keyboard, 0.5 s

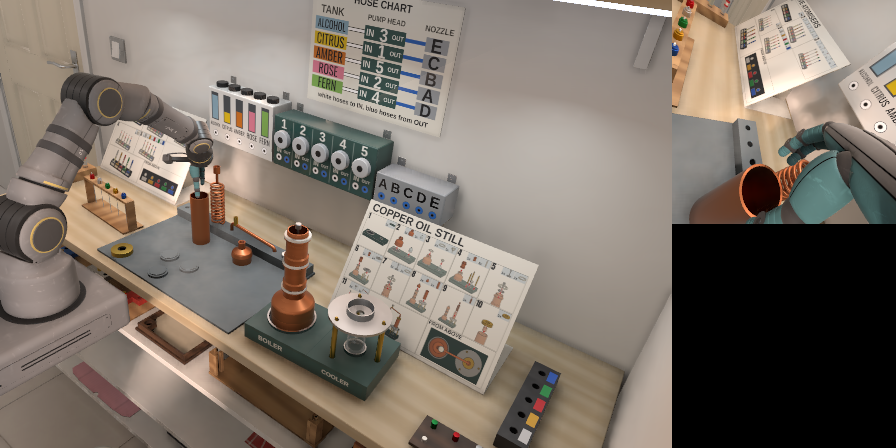R -327 648 1293, 0 100 0, -15 0 99, 65, tips 13 1 104, 20 78 105, 5 78 105. Base. Camera 1590, 4 49 87, 100 -9 0

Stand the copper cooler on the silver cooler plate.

> d1 f26 q1
